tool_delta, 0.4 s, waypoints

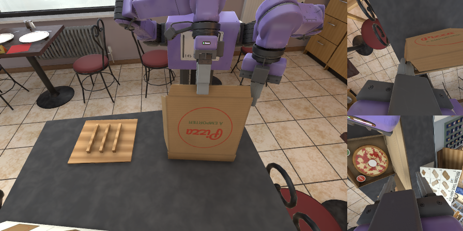R 68 294 387, -3 90 -44, -6 -44 -89, 58. L 216 343 387, -1 99 -12, -89 5 46, 2. Base. Camera 1455, -2 72 69, 100 3 0

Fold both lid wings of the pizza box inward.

R499502500500500501465 L498495490500500499534 B500500500
